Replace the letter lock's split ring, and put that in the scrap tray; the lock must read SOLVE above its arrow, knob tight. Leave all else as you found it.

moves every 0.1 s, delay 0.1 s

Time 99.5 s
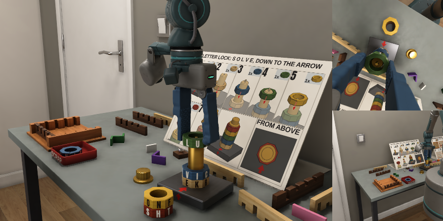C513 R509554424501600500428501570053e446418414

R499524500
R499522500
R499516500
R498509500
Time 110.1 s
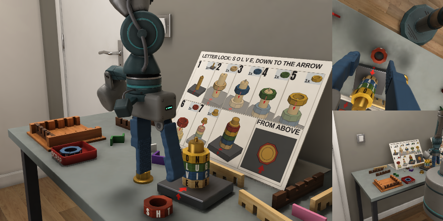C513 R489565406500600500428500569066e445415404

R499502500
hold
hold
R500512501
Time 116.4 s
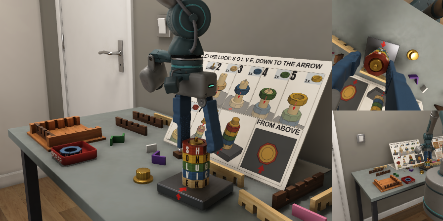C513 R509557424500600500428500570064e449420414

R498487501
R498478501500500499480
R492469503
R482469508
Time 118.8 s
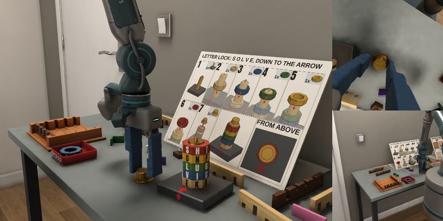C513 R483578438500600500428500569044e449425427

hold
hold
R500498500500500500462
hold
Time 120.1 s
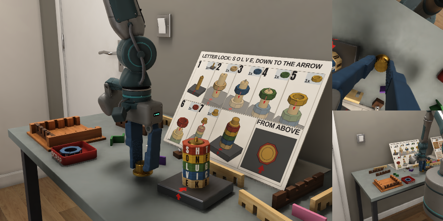C513 R483574438500600500428499569031e447422426

R499492499
R499496500
hold
hold
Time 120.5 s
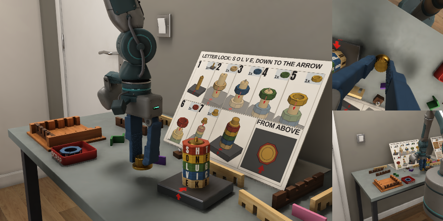C513 R483571438499600500428499569031e446420425

R500486499
R500472499
R499459499
R501453498
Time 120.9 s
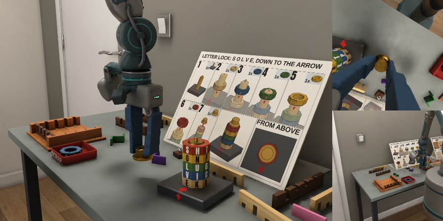C513 R483563438500600501428499569031e442416424

R510453494
R521460488
R534475481
R541489477
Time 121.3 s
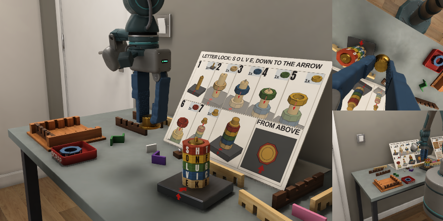C513 R489545434499600501428499569031e433406419

R544497475
R542499476499500499500
R531502482
R519505489
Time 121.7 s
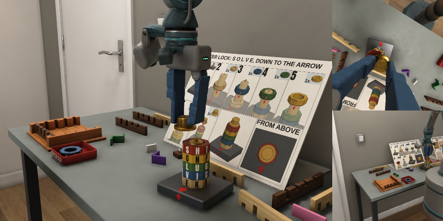C513 R508545424499600501427498569031e441412413

R509503495
hold
hold
hold
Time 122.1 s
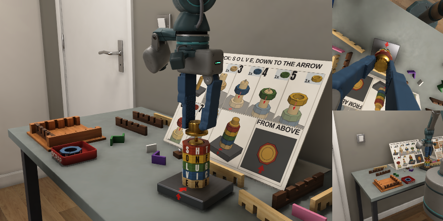C513 R512546422499600500427499569031e444415412

R499501500
R499504500
R499504500
R499503500
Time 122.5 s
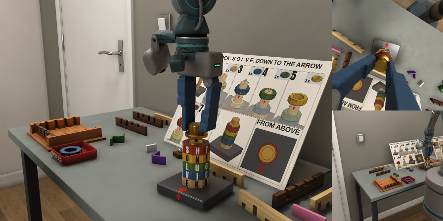C513 R512548422499600500428499569031e445416412

R499503500
R499503500
hold
hold
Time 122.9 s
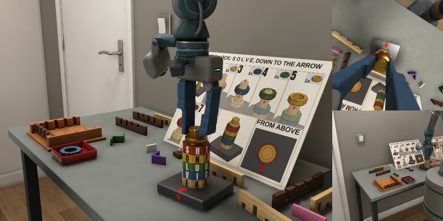C513 R511550422499600501428499569031e446417412

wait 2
R501499501500515499500
R503499502500531499500
R504499502499542499500
R505499502499548499500
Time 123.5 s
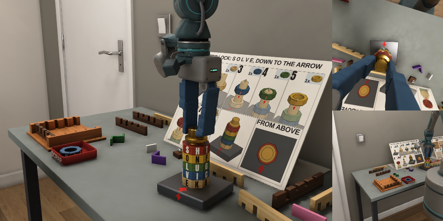C513 R512550423499600501452499588031e446417412

R506499500499551499500
R506499499499551498500
R506499498499551498500
R505499497499551499500
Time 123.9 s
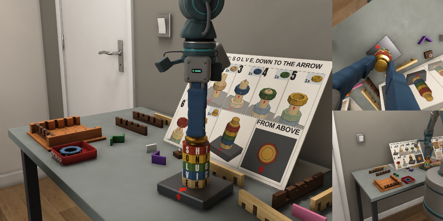C513 R515550423500600501526499597031e447418413

R504499495499552499500
R504499494499552499500
R502499494499551500500
R501499493499551500500
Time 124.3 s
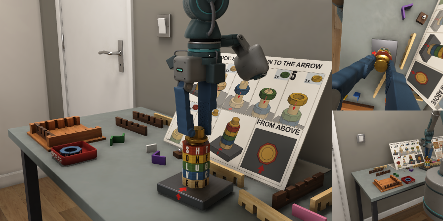C513 R518550421500600501587499550031e448419412

R500499493499551500500
R499499493499551500500
R497499493499551500500
R496499494499551500500
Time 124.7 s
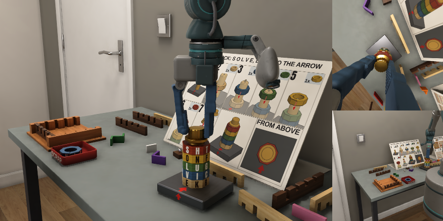C513 R518550418501600501597499475031e449419410

R496499495499545500500
R496499496499536500500
R497499498499521500500
hold
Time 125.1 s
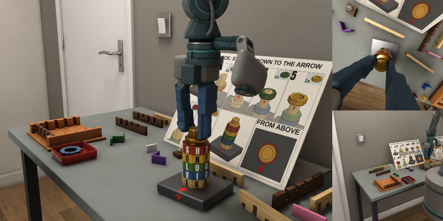C513 R517550416501600500565500424031e448419409

R499499500500501500500
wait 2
R499499500500500500514
R499499500500500500511
hold
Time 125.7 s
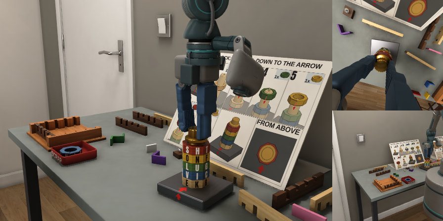C513 R517550416500600500563500422031e448419409

hold
R499499500500497500500
R502498501500484500500
R505497502500468500500
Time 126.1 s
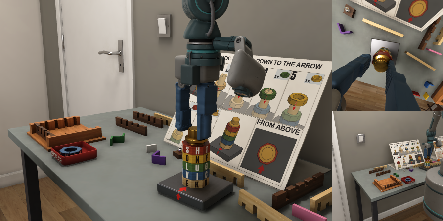C513 R517550416500600500566500425042e448419409

R505497504500456500500
R503498507500449500500
R501499509500446500500
R499499510500445500500
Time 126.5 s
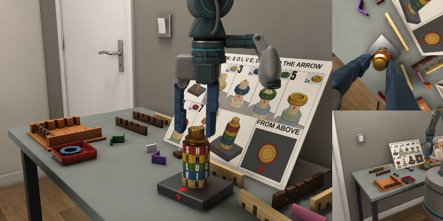C513 R519549418500600500599500484042e449420410

R496499509500445500500
R495499508500445500500
R494499507500445500500
R493498506501445501500
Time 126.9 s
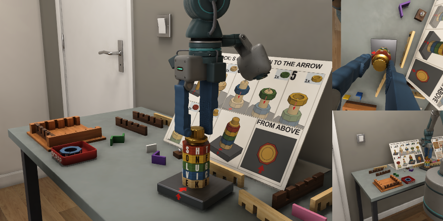C513 R518549422501600500578500562042e449420412

R491498505501446501500
R490499503500446500500
R490499501500445500500
R490498500500445501500
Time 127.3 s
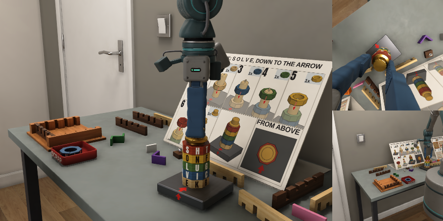C513 R515549424501600500507500600042e447418413

R490499497500445501500
R491499496500445501500
R492499494500446501500
R494498493500446501500
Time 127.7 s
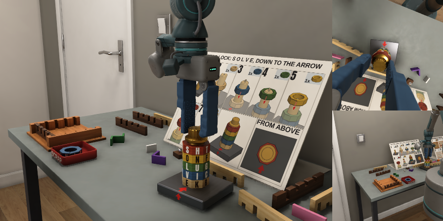C513 R511549423500600500431500572042e445416413

R495498491500445501500
R496499491500445501500
R498499491500445500500
R501499491500446500500
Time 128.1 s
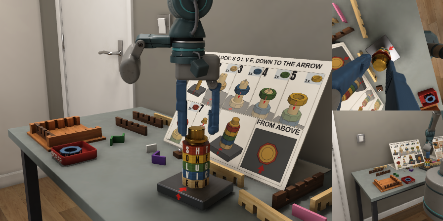C513 R509549419499600500400499498042e445415411

R502499491500446500500
R504499492500446501500
R505499496499452500500
R506500499499461500460
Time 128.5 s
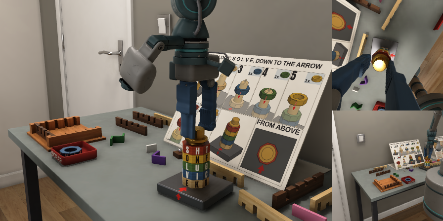C513 R511549416499600500433500426042e445416409

R503499501500477500460
R501499500500493500460
R500499500500500499468
R499499500500503499500
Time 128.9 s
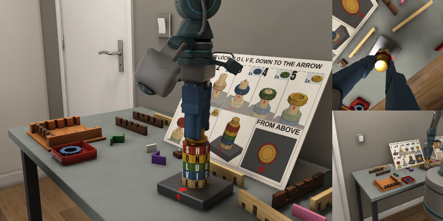C513 R513550416499600500456499410031e446417409

R498499501500517499500
R496499502500532499500
R495499504500545499500
R495499505500552500500
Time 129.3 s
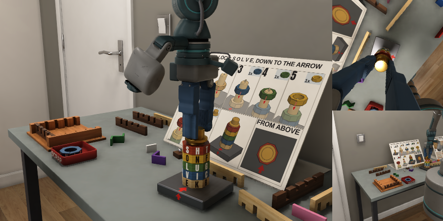C513 R512550417500600499430499429031e446416410

R496499506501554500500
R498499507501555499500
R499499507501555499500
R501499507501555499500
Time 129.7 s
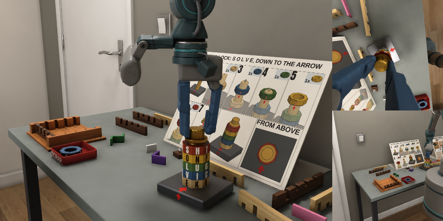C513 R510550419499600499400499504031e445416411

R502499506501554499500
R503499506500554498500
R505499505500555498500
R505499503500555498500
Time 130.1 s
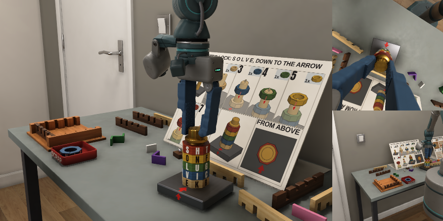C513 R512550422499600500435499576031e446417412

R506499502500555498500
R506499500500555498500
R506499499499555499500
R506499497499554499500
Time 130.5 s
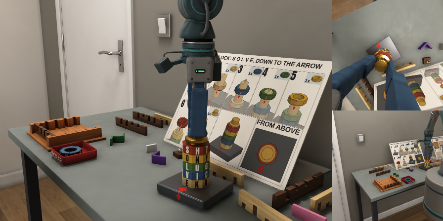C513 R515550423499600501513499599031e447418413

R505499496499554499500
R505499495499555499500
R503499494499555499500
R502499493498554499500
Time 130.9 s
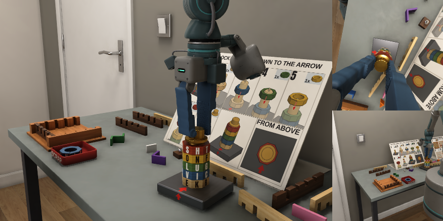C513 R518550422500600501582499558031e448419412

R501499493498554500500
R499499492499555500500
R498499493499555500500
R496499493499554500500
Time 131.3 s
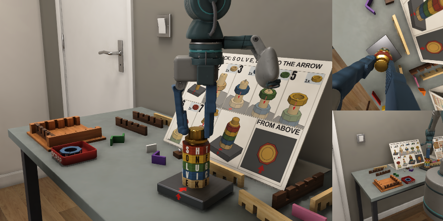C513 R518550418500600500598500479031e449420410

R496499494499548500500
R496499496499539500500
R497499498499522500500
R498499499499507500500
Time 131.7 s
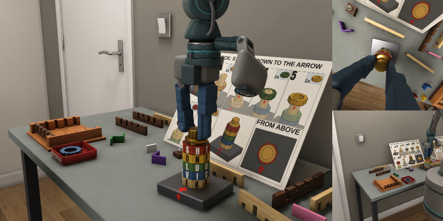C513 R517550416500600500565500424031e448419409

R499499500500501500500
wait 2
R499499500500500500514
R499499500500500500511
hold
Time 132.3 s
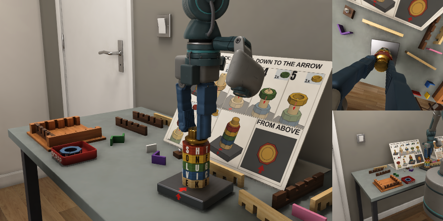C513 R517550416500600500563500422031e448419409

hold
R500498500500497500500
R502498501500484500500
R504498502500468500500
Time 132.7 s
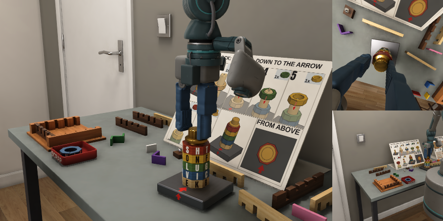C513 R517550416500600500564500423042e448419409

R504498504500456500500
R503498507500449500500
R501499509500446500500
R499499510500445500500
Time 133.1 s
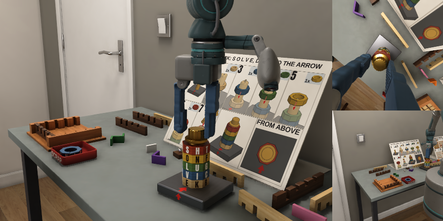C513 R519549418500600500597500474042e449420410

R497499509501445500500
R495498508501445500500
R494498507500445500500
R493499506500445500500
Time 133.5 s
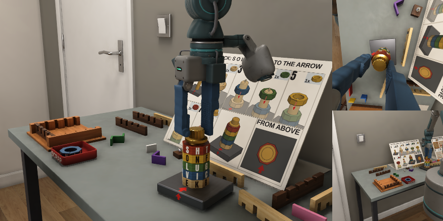C513 R518550422500600500584500554042e449420412

R491499505501445501500
R490499503501446501500
R490498501500446500500
R490498500500445500500
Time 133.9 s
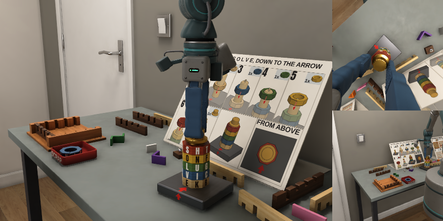C513 R515550424500600500517500599042e447418413

R490499498500445501500
R491499495500445501500
R492499493500446501500
R494499493500446501500
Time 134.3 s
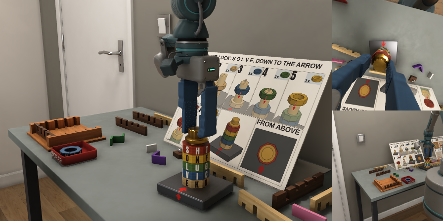C513 R511550423500600500439500579042e445416413

R495499492500445501500
R496499491500445500500
R498498490500445500500
R500498491500445501500
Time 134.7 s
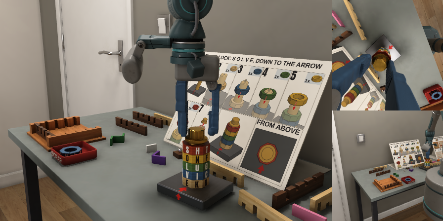C513 R510550420500600500400500508042e445415411

R503499492500446501500
R504500493500447500500
R505499495500452500500
R505499498499461500460
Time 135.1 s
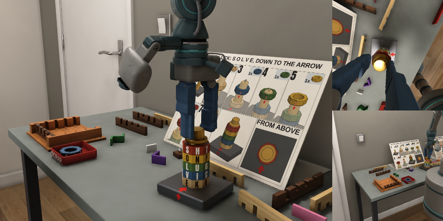C513 R511550416499600500426500433042e446416409

R504499500499477499460
R501499501500492499460
R499499500500500500468
R498499500500504500500
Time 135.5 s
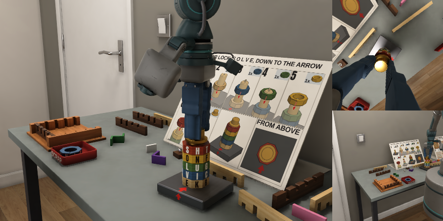C513 R513550416500600500457499410031e446417409

R497499501500517499500
R495499503500532499500
R495499504500544500500
R495499506501551500500
